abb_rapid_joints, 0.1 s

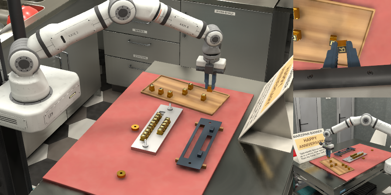R joints -33 61 57 -1 62 117, 659 387 958, 1 -1 -100, 99 11 1, 15. Torso joints 587. Base. Camera 1153 -1273 1982, -36 77 -53, 91 41 -2
MoveAbsJ [-33.0,60.6,57.2,-0.7,61.9,117.3], vmax, fine, tool0;
g_MoveTo 15.1;
Set_torso [587.1];
Set_base [0.0,0.0,0.0];

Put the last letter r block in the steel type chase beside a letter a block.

MoveAbsJ [-31.0,51.4,75.6,-0.8,52.8,116.4], vmax, fine, tool0;
g_MoveTo 9.6;
